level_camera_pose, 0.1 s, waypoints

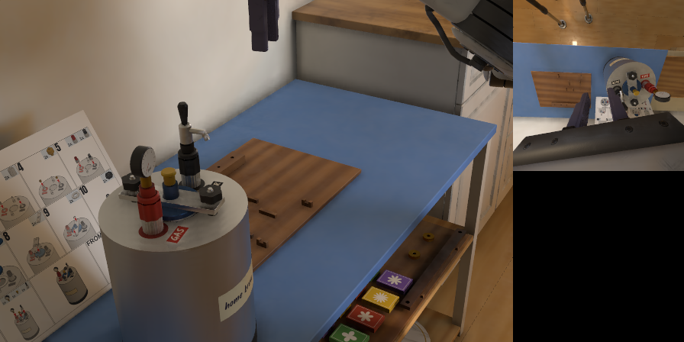R -3 301 866, -1 100 0, -34 -1 -94, 32. Base. Camera 776, -2 51 86, 100 5 0
R499575466499600500466499406032 B500500500

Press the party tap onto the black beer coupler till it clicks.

R503575467500600499465499406032
